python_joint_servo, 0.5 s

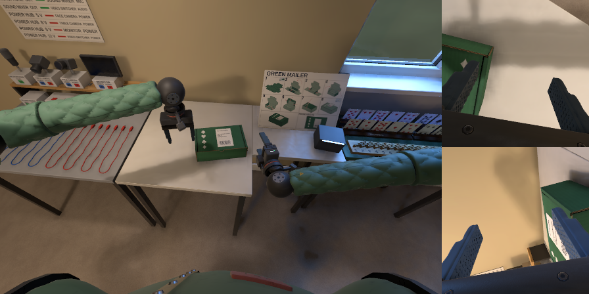R joints 66 53 -113 130 -37 -77 19, 643 -167 167, 98 15 -14, -14 -2 -99, 80. L joints 69 47 -80 119 77 -92 79, 639 155 202, -5 0 -100, -15 99 0, 80. Torso joints 759. Base. Head 0 50. Camera 140 -1 754, 64 0 -77, 0 -100 0
right.servo_j([1.150, 0.933, -1.968, 2.277, -0.647, -1.345, 0.330])
right.gripper.move(0.080)
left.servo_j([1.198, 0.825, -1.401, 2.082, 1.339, -1.609, 1.382])
left.gripper.move(0.080)
torso.move(0.759)
base.move(0.000, 0.000, 0.000)
head.move(-0.002, 0.872)

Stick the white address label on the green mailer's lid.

finish()
